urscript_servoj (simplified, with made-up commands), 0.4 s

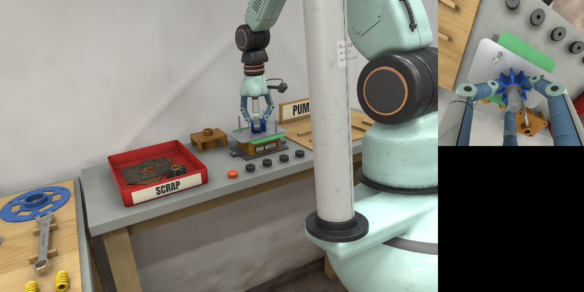R joints -5 20 114 -1 39 -83, 425 42 78, -1 0 -100, 2 100 0, 25, tips 0 -21 145, 23 12 146, -14 5 147. Torso joints 280. Base. Camera -411 515 408, 86 -35 -38, -41 -91 -9
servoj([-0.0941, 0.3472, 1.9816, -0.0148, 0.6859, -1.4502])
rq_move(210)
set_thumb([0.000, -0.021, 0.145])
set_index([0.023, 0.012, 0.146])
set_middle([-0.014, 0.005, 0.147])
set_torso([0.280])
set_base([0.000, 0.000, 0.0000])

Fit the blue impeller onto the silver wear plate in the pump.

servoj([-0.0945, 0.3511, 1.9850, -0.0168, 0.6775, -1.4482])
rq_move(237)
set_thumb([-0.001, -0.014, 0.143])
set_index([0.002, 0.005, 0.138])
set_middle([0.009, -0.001, 0.135])
